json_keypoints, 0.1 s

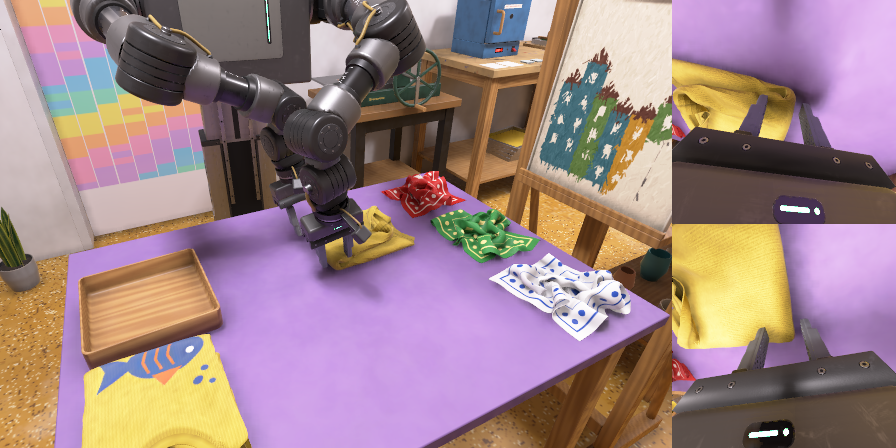R 371 88 831, 11 20 -97, 14 -97 -18, 46. L 505 106 832, -23 14 -96, 9 -98 -17, 45. Base. Camera 1167 -129 1335, -80 29 -52, 34 94 0
{"right": {"points": [357.2, 64.9, 947.5, 366.0, 120.4, 836.5, 375.2, 56.5, 824.7]}, "left": {"points": [531.8, 88.4, 947.1, 507.5, 73.7, 826.1, 501.9, 137.7, 837.0]}, "base": [0.0, 0.0, 0.000]}

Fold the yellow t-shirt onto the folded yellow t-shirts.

{"right": {"points": [357.4, 65.9, 941.7, 366.4, 121.5, 830.8, 375.6, 57.6, 819.0]}, "left": {"points": [530.7, 89.7, 941.4, 506.7, 75.0, 820.3, 501.0, 139.0, 831.2]}}
